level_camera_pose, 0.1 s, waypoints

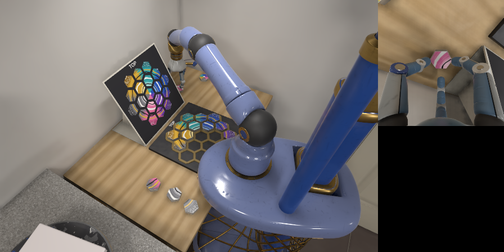R -66 839 1078, 1 100 -1, -52 -1 -85, 49, tips 0 -32 147, 28 16 147, -28 16 146. Base. Camera 892, -1 74 67, 100 1 0
R484710520501600499448499415049t500500500i500500500m500500500 B500500500

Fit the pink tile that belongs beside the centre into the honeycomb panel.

R483710520500600499448499415049
